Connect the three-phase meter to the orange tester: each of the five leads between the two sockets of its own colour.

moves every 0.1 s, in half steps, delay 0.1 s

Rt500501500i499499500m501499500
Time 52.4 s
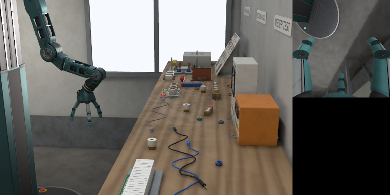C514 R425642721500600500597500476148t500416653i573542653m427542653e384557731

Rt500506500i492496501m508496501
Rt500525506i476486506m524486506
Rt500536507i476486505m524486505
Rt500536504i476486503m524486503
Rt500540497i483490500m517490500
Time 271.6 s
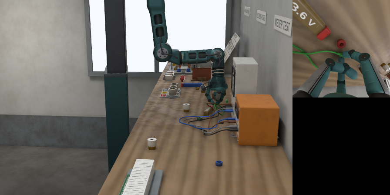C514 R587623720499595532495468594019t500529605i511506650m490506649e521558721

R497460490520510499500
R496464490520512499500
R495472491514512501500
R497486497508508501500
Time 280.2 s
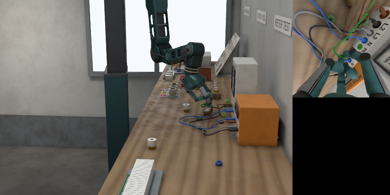C514 R566607652549587489585450482020t500529606i512507650m490505649e520558712

hold
hold
hold
hold
R497498486
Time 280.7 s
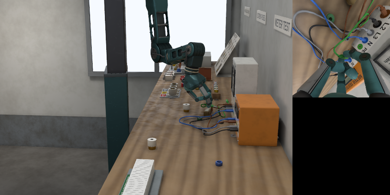C514 R566607652549587489585450482020t500529606i512507650m491505649e520558711

R495500470
R494500450500498500500
R495500438
R497502432499498502500
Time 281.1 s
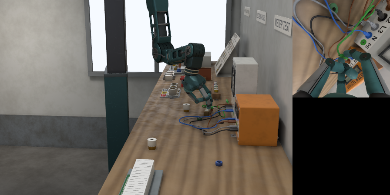C514 R565607644549586489585450482020t500529606i514508650m492505648e522557707

R498504430499496504500
R500504431499496504500
R501506434501496503500
R508510436500496504500
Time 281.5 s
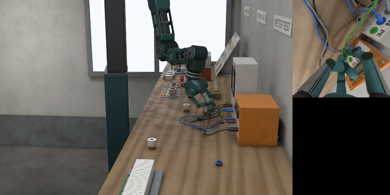C514 R565608630548587491586451484021t500529606i521512653m503498640e526553695

R516514438499496504500
R529524455500496504500m500500501
R539526472500496504500
R538524487500498504500t500500501
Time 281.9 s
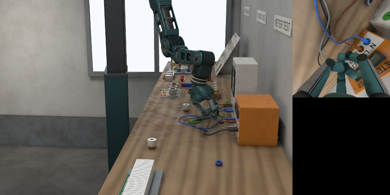C514 R570612619545589493588454487014t500529606i503502645m511494632e531547682

R530518495
R518512499
R511508500
hold
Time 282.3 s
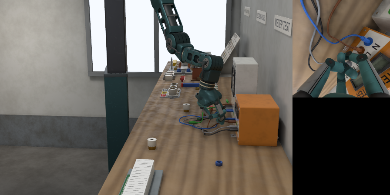C514 R575616618544590493589456487014t500530606i503502645m511494632e536543677

Rt500499500
Rt500500499
hold
Rt500500501
hold
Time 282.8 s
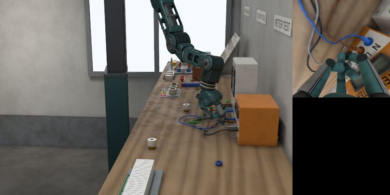C514 R576616617544589493589455487014t500530605i503502645m511494632e537542677

Rt500500502
hold
R498496499
R491478501
R481462503499504502500
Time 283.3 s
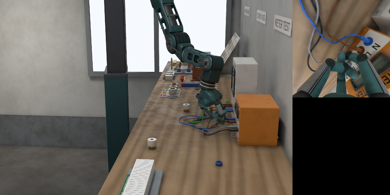C514 R575615617544590493589455487014t500530606i503502645m511494632e537542677

R476466506500518500500t500499500
R477478508499530497500t500499499
R477488508497536497500
R476494506497536497500t500500501
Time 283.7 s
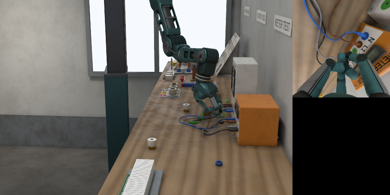C514 R571609618543589485585455474014t500529605i503502645m511493632e533546681

R476498506497536497500
R478500506495536496500t500500502
R477502508495536496500
R475502507495536496500
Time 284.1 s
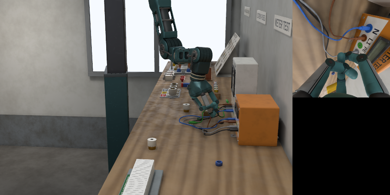C514 R565608619539587471574451453014t500530606i503502645m511493632e529550687

R477502508495536496500
R478504511496536494500
R480504513496536494500t500499500
R480504513496536494500
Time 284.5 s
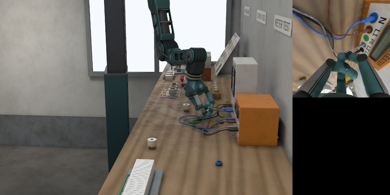C514 R560609621533585458556447436014t500530605i503502645m511494632e526553694

R480502513498536495500
R480502513500536496500t500500501
R483504517500536496500
R484504517500536496500t500500501
